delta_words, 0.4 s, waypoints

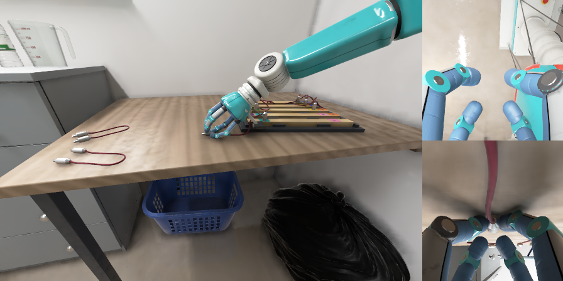R -1 183 401, -71 71 -2, -48 -51 -71, 15, tips 0 -15 123, 16 0 124, 0 14 123, -15 0 123. L -310 -107 -11, 4 99 -16, 51 12 85, 34, tips 0 24 123, 24 0 123, 0 -24 123, -24 0 123. Base. Head -14 29. Camera 202, 0 48 88, 100 0 0

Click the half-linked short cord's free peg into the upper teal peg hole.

R down 5 close 15t500533468i456500451m500460456r542500457 L right 0 open 1t500500500i500500500m500500500r499500501
